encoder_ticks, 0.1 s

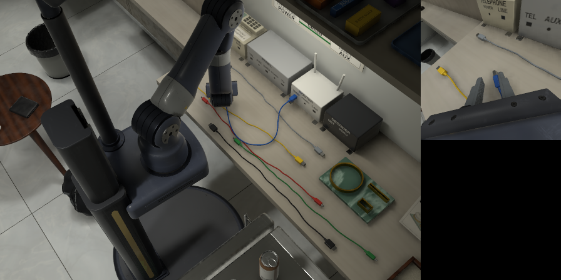R joints -14 62 120 -44 -52 -1, 408 213 33, 40 66 -64, 85 -52 -1, 32. Torso joints 536. Camera -165 -816 1418, 24 51 -83, 84 -54 -9
1886,2748,3414,1552,1462,2038,32,536

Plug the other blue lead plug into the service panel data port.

1896,2725,3420,1532,1473,2052,32,536
